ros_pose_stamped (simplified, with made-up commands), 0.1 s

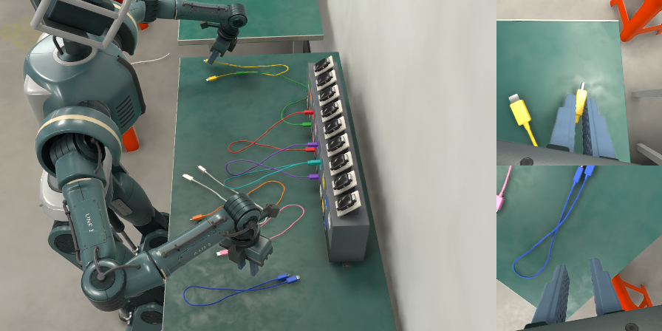R 405 -371 177, 4 6 -100, 83 -56 0, 24. L 308 592 39, -44 12 -89, 25 97 0, 9. Base. Camera 408 -1256 1427, 0 69 -72, 100 -3 -2
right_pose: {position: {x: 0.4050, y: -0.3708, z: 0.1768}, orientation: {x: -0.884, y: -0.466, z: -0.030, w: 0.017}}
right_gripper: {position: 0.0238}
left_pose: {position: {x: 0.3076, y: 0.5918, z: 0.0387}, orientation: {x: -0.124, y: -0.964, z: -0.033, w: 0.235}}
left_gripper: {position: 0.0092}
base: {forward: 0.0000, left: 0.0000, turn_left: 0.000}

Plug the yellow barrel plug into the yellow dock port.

right_pose: {position: {x: 0.4049, y: -0.3708, z: 0.1770}, orientation: {x: -0.884, y: -0.466, z: -0.030, w: 0.017}}
left_pose: {position: {x: 0.3072, y: 0.5621, z: 0.0414}, orientation: {x: -0.205, y: -0.951, z: -0.046, w: 0.224}}
left_gripper: {position: 0.0000}
